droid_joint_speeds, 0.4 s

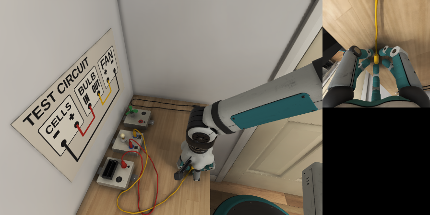R joints -7 16 121 -6 45 77, 491 36 878, -2 -8 -100, 41 -91 7, 33, tips 0 -25 147, 24 -8 147, 14 20 147, -15 20 146, -24 -8 146. Torso joints 602. Camera 464 326 1452, 33 -61 -72, -88 -47 -1

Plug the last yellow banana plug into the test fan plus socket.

[0.00, 0.02, 0.01, 0.00, -0.03, 0.00, 0.82, 0.000, 0.008, -0.003, -0.013, 0.006, -0.004, -0.008, -0.010, -0.003, 0.003, -0.007, -0.003, 0.010, 0.003, -0.002, 0.000]
